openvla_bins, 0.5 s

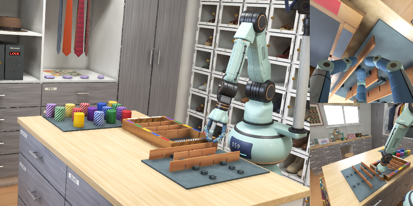R 266 172 1929, -30 95 9, 57 25 -78, 19, tips 0 -18 145, 14 8 145, -15 9 145. Base. Camera 601, 10 -97 -20

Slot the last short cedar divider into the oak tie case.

101 110 72 139 135 111 39 128 122 131 137 133 133 120 133 133 128 128 128
